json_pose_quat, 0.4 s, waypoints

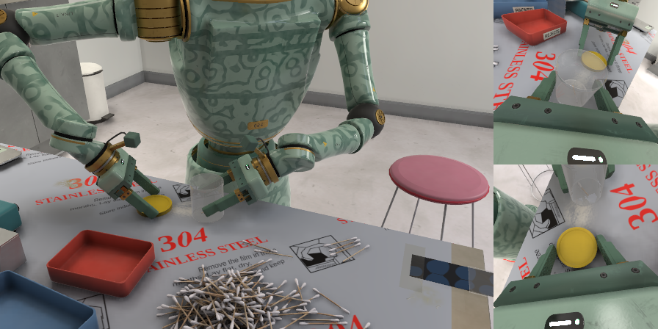R 353 -328 638, 15 62 -77, 97 -24 -1, 76. L 420 -226 655, -15 -89 -42, -99 17 0, 67. Camera 1153 -435 1134, -82 33 -46, 38 93 0
{"right": {"position": [0.353, -0.328, 0.638], "rotation": [0.209, -0.742, -0.580, -0.263], "gripper": 0.076}, "left": {"position": [0.420, -0.226, 0.655], "rotation": [0.411, 0.543, -0.645, 0.347], "gripper": 0.067}}

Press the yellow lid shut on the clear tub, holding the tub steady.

{"right": {"position": [0.364, -0.317, 0.688], "rotation": [0.206, -0.741, -0.584, -0.259], "gripper": 0.072}, "left": {"position": [0.419, -0.225, 0.655], "rotation": [0.409, 0.544, -0.648, 0.342], "gripper": 0.064}}
